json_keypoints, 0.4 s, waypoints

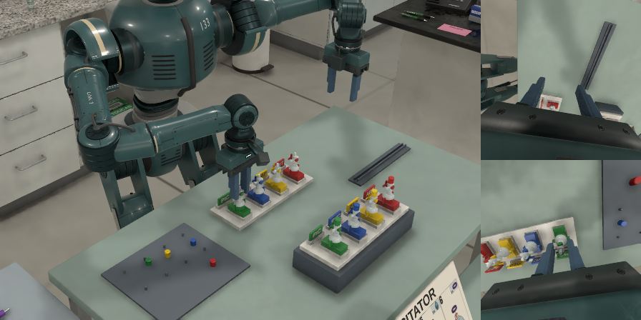R 423 -45 79, 1 0 -100, 20 -98 0, 25. L 340 344 187, 0 -1 -100, 98 19 0, 60. Base. Camera 1382 -754 946, -67 50 -55, 59 81 1
{"right": {"points": [422.1, -45.2, 199.2, 418.5, -23.2, 79.1, 427.3, -67.2, 79.2]}, "left": {"points": [339.0, 345.1, 307.0, 379.0, 351.6, 187.1, 300.1, 336.4, 186.9]}, "base": [0.0, 0.0, 0.000]}

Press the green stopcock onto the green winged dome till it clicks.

{"right": {"points": [422.8, -45.2, 192.2, 419.4, -27.7, 72.2, 426.4, -62.5, 72.1]}, "base": [-0.2, 0.1, 0.000]}
